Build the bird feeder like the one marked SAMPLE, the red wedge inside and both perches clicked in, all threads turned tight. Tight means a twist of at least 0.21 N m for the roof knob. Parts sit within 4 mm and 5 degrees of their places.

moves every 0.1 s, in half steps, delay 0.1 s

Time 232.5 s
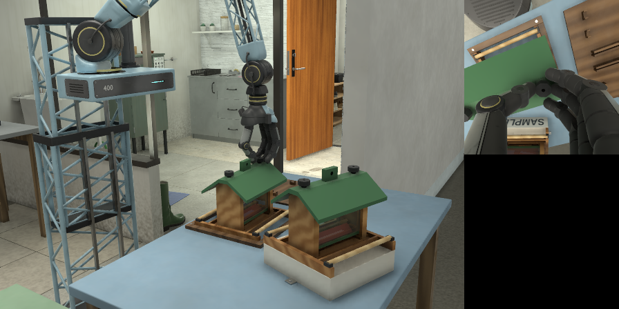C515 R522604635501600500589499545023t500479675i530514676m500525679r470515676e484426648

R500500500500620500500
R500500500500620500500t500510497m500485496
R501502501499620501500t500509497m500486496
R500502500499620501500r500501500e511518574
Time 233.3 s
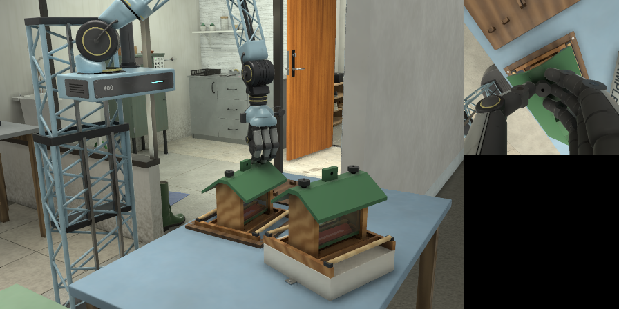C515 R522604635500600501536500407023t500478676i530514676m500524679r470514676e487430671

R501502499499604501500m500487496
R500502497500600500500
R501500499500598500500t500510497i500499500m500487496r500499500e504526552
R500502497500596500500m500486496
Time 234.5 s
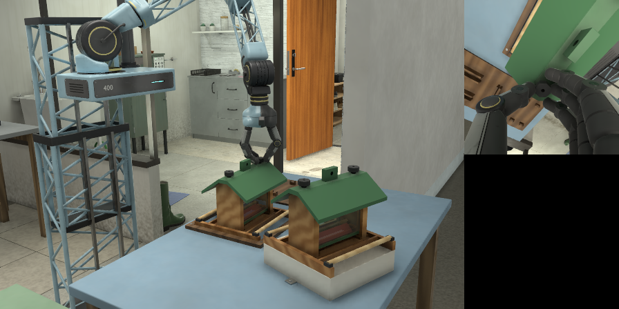C515 R523605634500600500401500510023t500478676i530514676m500524679r470514676e490446701

R497502497500594500500t500508497
R497502497500592500500
R499502499500570500500e501518518
R499502499500536500500
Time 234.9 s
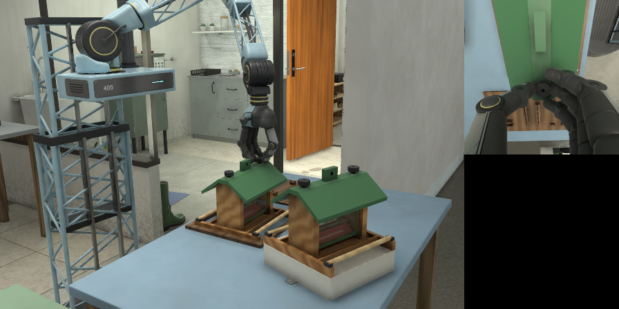C515 R523605634500600500426500568023t500478676i530514676m500524679r470514676e490450706

Rm500486496
hold
R499500499
Rt500506498m500490497
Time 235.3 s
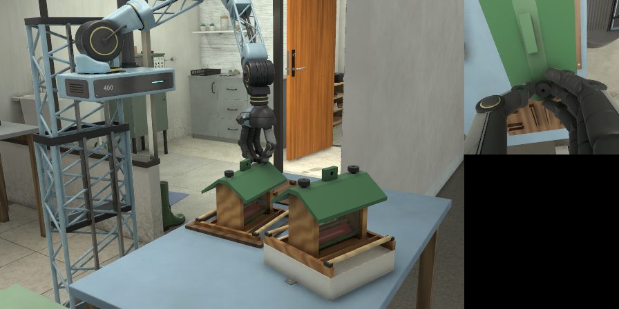C515 R523605634500600500433500574023t500478675i530514676m500524679r470514676e490452707

R497502500t500502499m500497499
Rt500499500m500501500
R496500501i500501500r500501500
R494500503t500499500i500502500m500501500r500502500
Rt500499500m500501500
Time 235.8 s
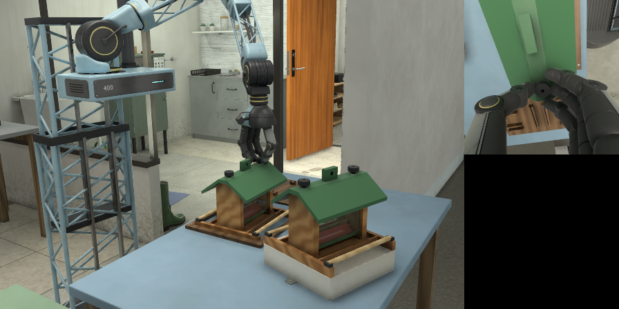C515 R522605634500600500433500574026t500476676i530514676m500526679r470515676e490451707

R496502501500492500500t500497500i500504500m500504500r500504500e500492492
R497502500500460500500t500494500i500510501m500506500r500510501e500458446
R497502500500428500500t500492499i500512501m500505499r500512501e498434412
R500498497500410500500t500492499i500510501m500502499r500510501
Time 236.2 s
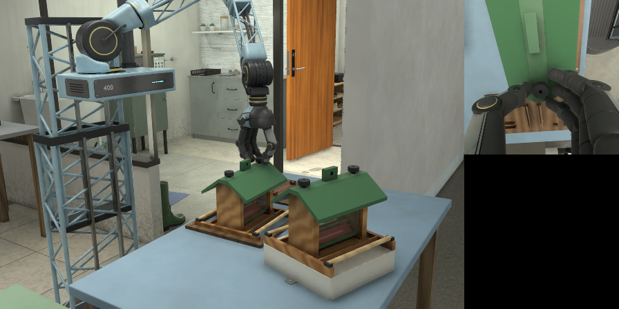C515 R522605635500600500416500555037t500470676i530523677m500530679r470524677e489444698

R499498499500406500500t500497500i500506501m500499499r500506501
R501498501500404500500m500499500
R500500500500402500500
R499498496501402501500t500501500
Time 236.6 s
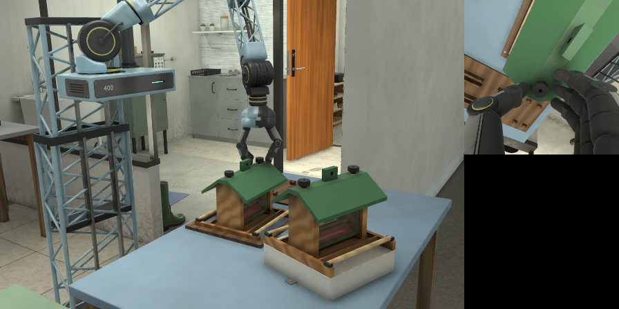C515 R522605635500600500400500491040t500467676i530529678m500530678r470529678e489438688

R499500499501400501500
R501500499500398500500t500501500
R499502496500394500500i500502501
R500500497500392500500
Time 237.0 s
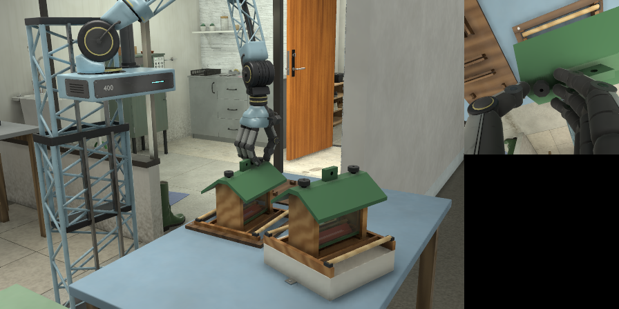C515 R522605634500600500424500435039t500468676i530529678m500530678r470529678e488434680

R500500500501390501500i500501500
R501500501501388501500
R500500500500384500500e493484442
R499500499500382500500
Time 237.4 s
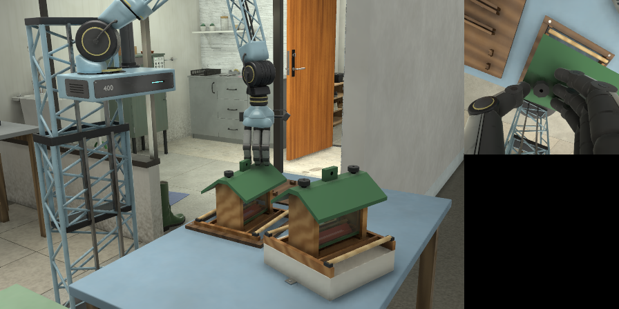C515 R523605634500600500491500400039t500468676i530530678m500530678r470527678e487430668

R500500497501380501500r500503501
R501500499503380500500
R500500500503380500500r500501500
R500500500500380500500
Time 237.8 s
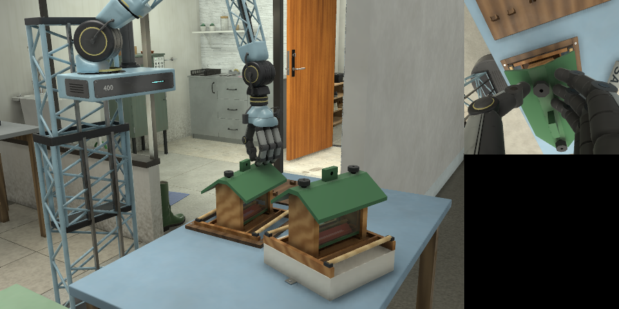C515 R523605634500600500568500427039t500468676i530530678m500530678r470530678e485427656

R501500501500380500500
R501498501501382501500
R500498500501382501500
R497500500500382500500i500499500
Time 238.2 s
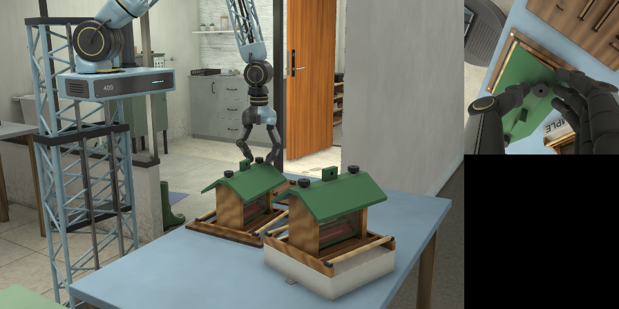C515 R523604635500600500600500501039t500468676i530531678m500530678r470530678e484426646

R499500501501380499500
R500500500501380501500
R499500499501382501500e493504456
R500500500500382500500
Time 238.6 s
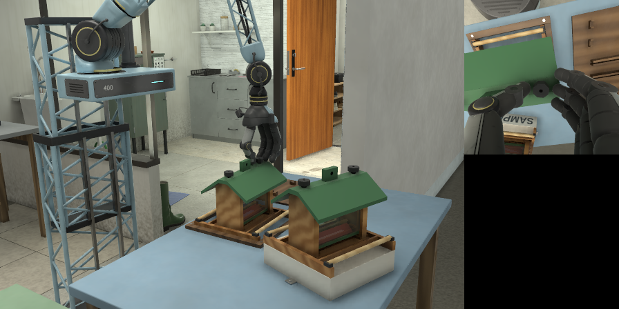C515 R523604635501600500566499575039t500468676i530530678m500530678r470530678e482426636

R499500501500382500500
R497500500500380500500
R497502497500380500500
R499502499500380500500
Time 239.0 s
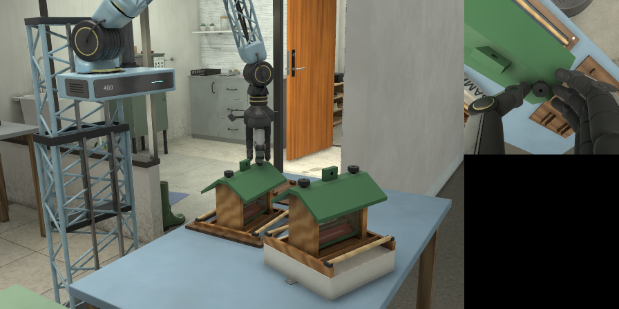C515 R523604635501600500488500599039t500468676i530530678m500530678r470530678e480427627

R499500501501392501500
R500498500501432501500
hold
hold
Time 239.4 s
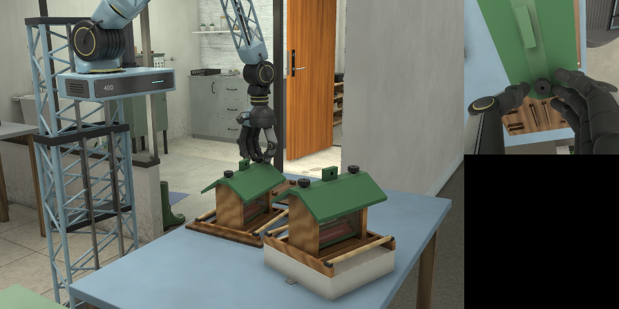C515 R524604635501600501433500574039t500468676i530530678m500530678r470528677e478429617

hold
hold
hold
hold
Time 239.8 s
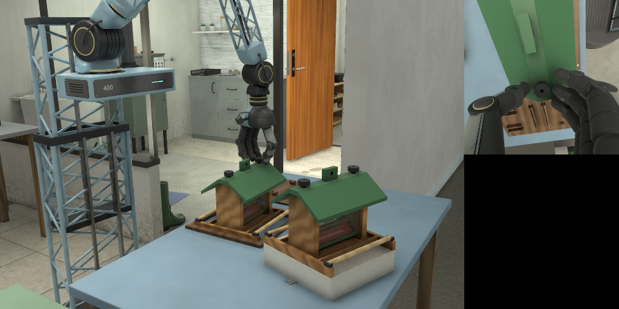C515 R523604635501600501433500574039t500468676i530530678m500530678r470530678e477429616

R499498501500500500500t500502500i500498500m500498500r500498500
R499498501t500505500i500495500m500494500r500495500
Rt500508500i500491500m500491500r500492500
Rt500510500i500495500m500495500r500491500
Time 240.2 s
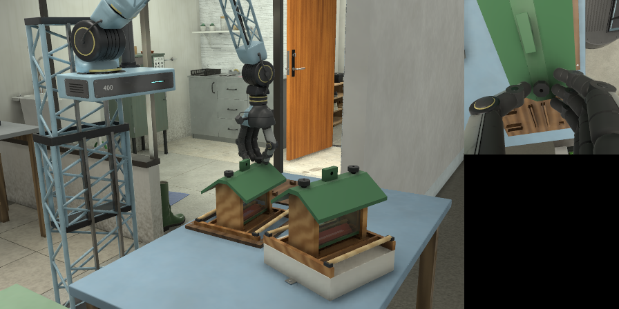C515 R523604635501600501433500574033t500471676i530527678m500527678r470527678e477429616

Rt500504500i500495500m500495500r500495500
R500500497t500501500i500499500m500499500r500499500
R501500499t500511496i500494498m500493498r500496498
R503502497500506500500t500522490i500489496m500487495r500490496
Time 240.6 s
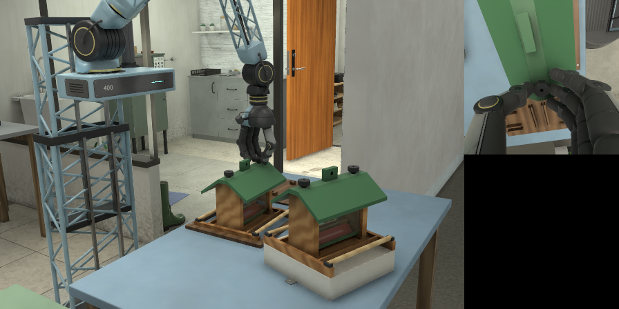C515 R523604635501600501433500574025t500475676i530522678m500523679r470521678e477429616

R500502497500544500500t500528487i500486495m500483494r500487495
R499500499500586500500t500524489i500491497r500491497
R496498501499612499500t500521491i500495499m500479494r500495499
R497498500499618499500t500519492m500478493
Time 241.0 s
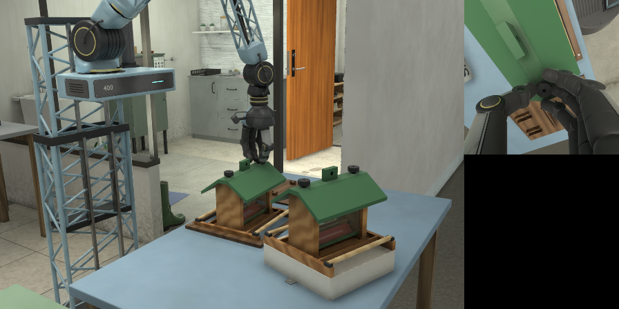C515 R523604634501600501465499594022t500481674i530509673m500526678r470509673e478429619

R497498500499618499500t500517494i500500501m500482495r500501501
R497500500500618500500t500514494i500502501m500483495r500502501
R497500503499618501500t500512496i500503502m500484496r500503502
R497500503499616501500t500509496i500504501m500485496r500504501
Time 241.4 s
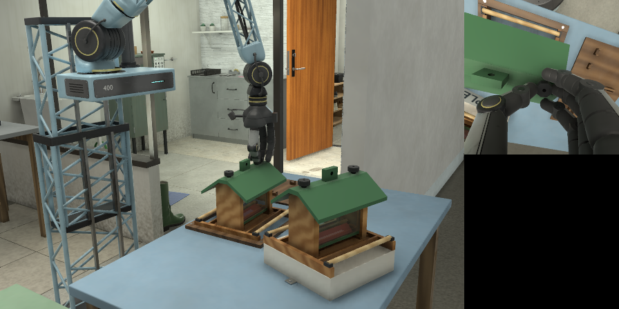C515 R523604634501600502545498589022t500481675i530509674m500526679r470509674e480427629

R500500503497616500500t500507497i500504501m500486496r500504501
R500500503499616501500t500506498i500504501m500487497r500504501
R500500503499616501500t500506498e511500559
R499500501500616500500t500508497m500485496
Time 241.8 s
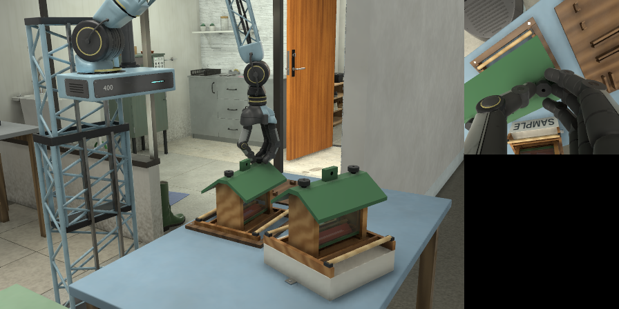C515 R522604635501600501596499529023t500479675i530513676m500525679r470514676e482426639

R499500501500616500500
R499500501500616500500t500509497i500499500m500485496r500499500
R500500500499616501500
R500500500499616501500
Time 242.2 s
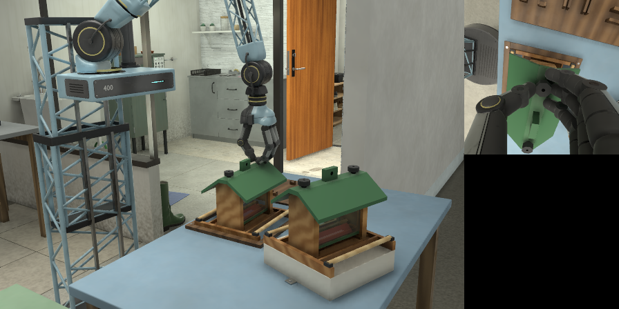C515 R522604635501600501587499450023t500479675i530514676m500525679r470514676e484426648

R500502500500616500500
R500502500500616500500t500508497i500501500m500487496r500501500e511512562
R501502499500616500500m500489496
R503502500500614500500t500508498m500489497r500501501
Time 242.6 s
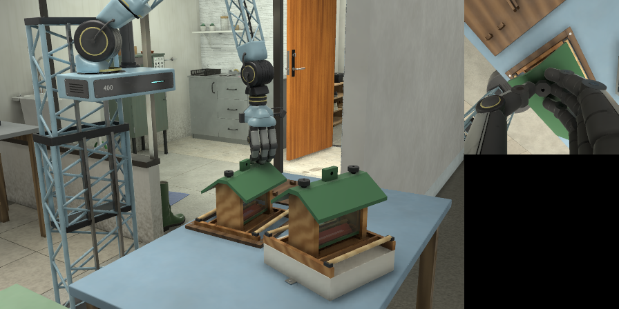C515 R522605635501600500514500401023t500478676i530514676m500524679r470514676e486428663

R501500499500612500500m500488497
R501500499500606500500t500509497m500487496
R500502500500572500500
R500502500500532500500t500508497m500489497
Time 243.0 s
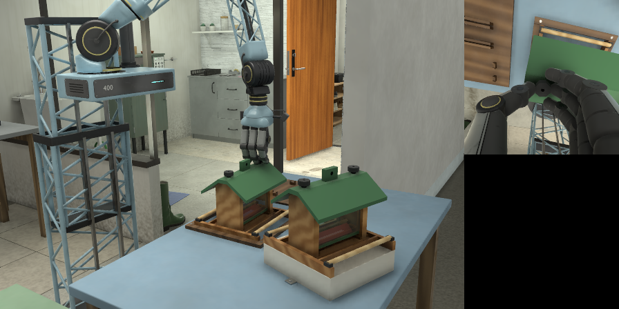C515 R523605635501600500450500413023t500478676i530514676m500524679r470515677e487431672

Rt500506498i500501501m500489497r500501500
Rm500490497
hold
R500502500500500500500t500513495i500497499m500485495r500497499
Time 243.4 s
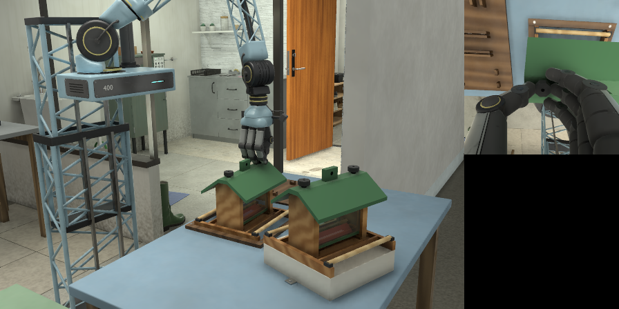C515 R523605635501600500445500417023t500478676i530515677m500524679r470515677e487431674

R500502500500504500500t500523490i500491497m500479493r500491497
R501500501501508501500t500530485i500488495m500475491r500488495
R501500501501508501500
R500500500500510500500t500529486i500493497m500472490r500494497
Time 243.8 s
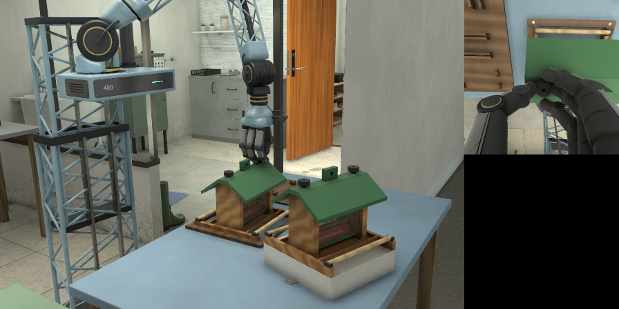C515 R523605636500600500441500419021t500481675i530506673m500525679r470506673e488432675

R500500500500512500500i500497499m500470489r500497499
R500500500501516499500t500527487
R500500500501518499500e501506507
R501500501501520499500
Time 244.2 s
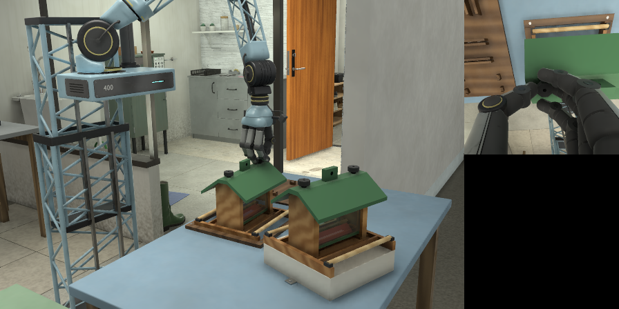C515 R523605636500600499434499425021t500482675i530502672m500526679r470502672e488433678

R501500501501522499500
R503502500501526499500i500499500m500468488r500499500
R503502500501532499500
R503500500501538499500m500469489
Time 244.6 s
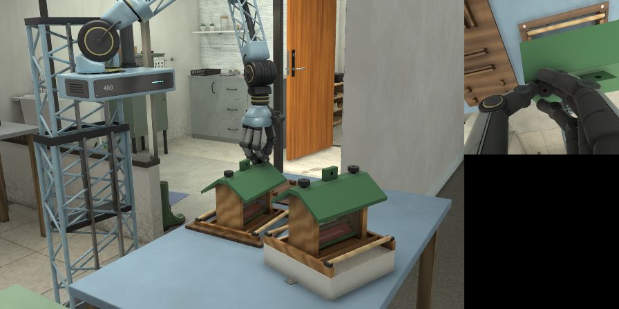C515 R524605636500600499421499438021t500483675i530501672m500527679r470502672e488435683

R504500499501540499500m500467488
R504500499503540497500
R503500497503538497500
R501502499501538499500
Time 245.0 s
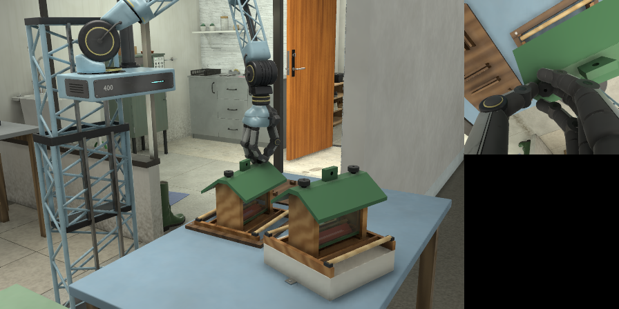C515 R524605635499600500408499461021t500483675i530501672m500528679r470501672e489437686

R501502499501540499500
R501502499500540497500t500525488i500499500m500469490e503510514
R500502497501540496500m500466488
R500502497500534497500m500468489
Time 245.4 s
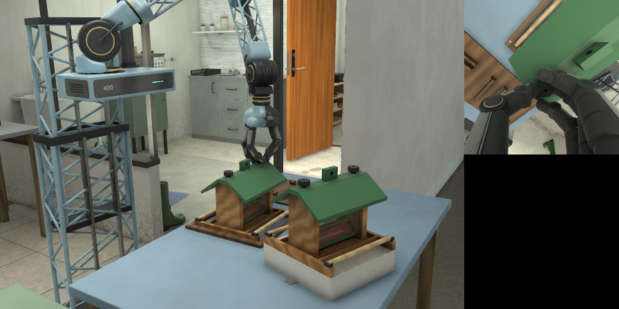C515 R524605635499600499401499483021t500484675i530501672m500528680r470501672e489439689

R500502497501526499500m500466488
R501502499501518499500m500467489
R501502499500516497500m500464487
R499502499500514497500t500524488m500467488
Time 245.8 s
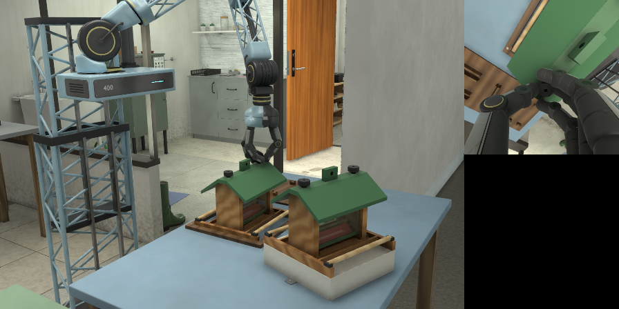C515 R524605635499600500400499499021t500484675i530500672m500528680r470501672e490440691

R499502499500514497500
R501502499501512496500m500464486
Rm500465487
R500502500m500466488
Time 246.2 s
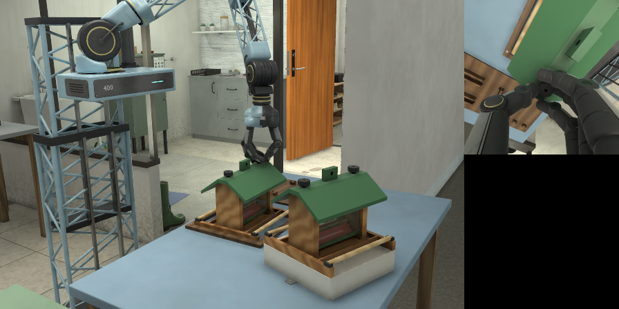C515 R524605634499600500400499507022t500484675i530500672m500529680r470501672e489440692

R500500500500500500500
hold
Rm500463486
hold
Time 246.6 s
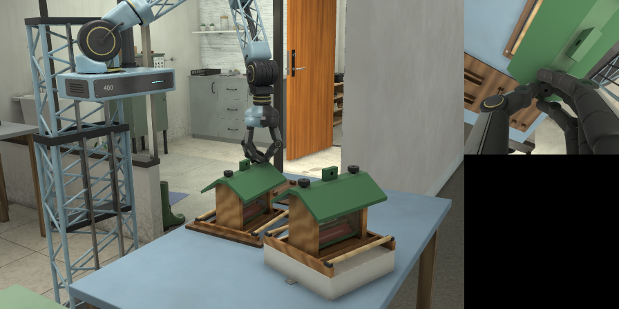C515 R524605635498600499400498506022t500484675i530500672m500529680r470501672e490441692

hold
R499500499t500520491m500469490
R496500499t500509497m500486497
R494500500t500499500m500500501
R494500500i500501500m500501500r500501500
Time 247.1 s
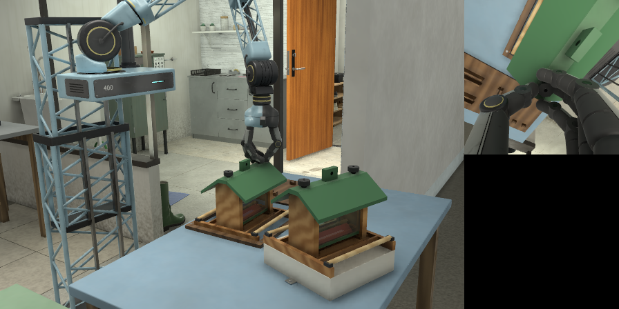C515 R524605634499600500400499506023t500483676i530500672m500529680r470501672e489440692

R493502499t500500499i500502500
R493500499t500501499m500501499r500502500
R492500497t500500499i500503500m500502499r500503500
R490500499t500496499i500510502m500505499r500510502
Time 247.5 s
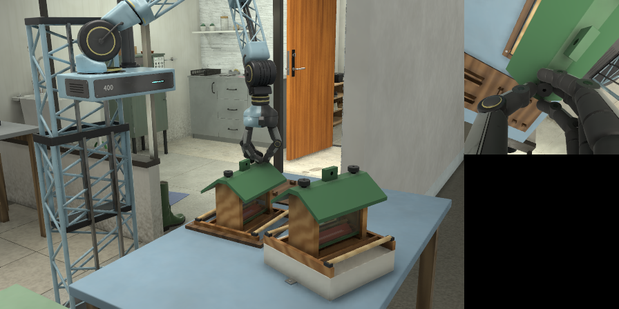C515 R523605635499600500400499506027t500480676i530502672m500530680r470502672e489440691

Rt500491499i500520504m500506499r500519504
R493500499t500487499i500523505m500507499r500522505
Rt500486499i500520504r500519504
R497496500t500493500m500502499r500513502
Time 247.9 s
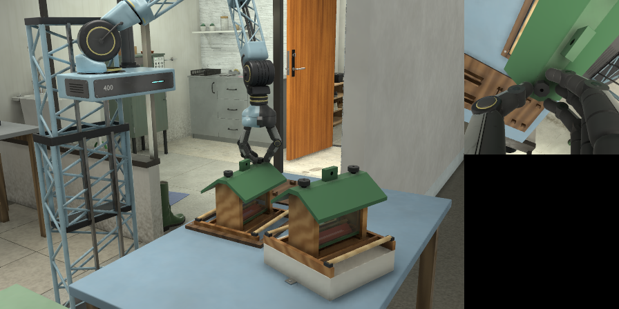C515 R522605635499600500400499507044t500469675i530522676m500537679r470522676e489439691

R499476499t500498501i500507502r500507502
R500452500499496499500t500502501m500498500
R510432499487480490500i500502500m500497500
R521428499479462481500i500501500m500497500
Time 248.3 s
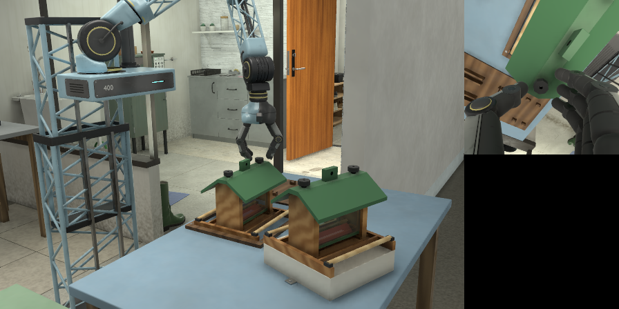C515 R522600634500600499400500506050t500464676i530531678m500537678r470531678e486436691

R523446497478462480500m500497500
R516468496485472484500m500497500
R510484496489480489500
R511486497492482489500
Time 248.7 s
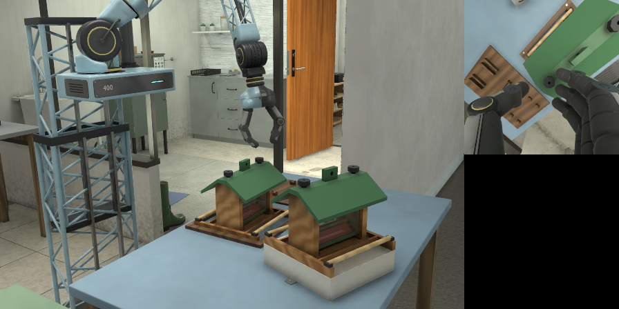C515 R526589634513598488402511482045t500466676i530532678m500534678r470532678e477424691

R510486499492482489500e482466445
R511484497492482489500e481462426
R509484497493484490500e482470442
R504488499496486493500e489486489
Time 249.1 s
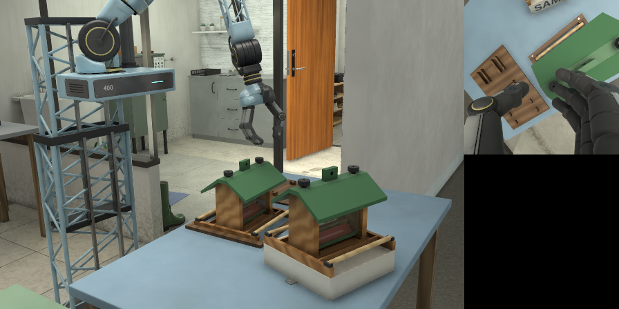C515 R529586633523596484406517469043t500466676i530532678m500532678r470532678e473417680

R506490500497488491500e496504535
R511488500496488490500e500512554
R511488497496490490500
R510488496497490491500
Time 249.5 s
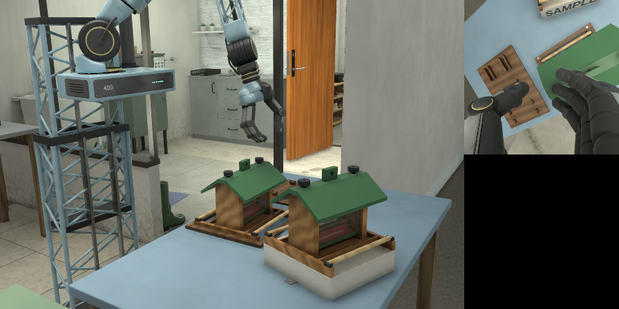C515 R530584633529594484411521461043t500466676i530532678m500532678r470532678e471416682

R509488497497490491500e497514545
R509488497497490491500e497512540
R509490497496490490500e500514537
R509490497494490491500e501514535
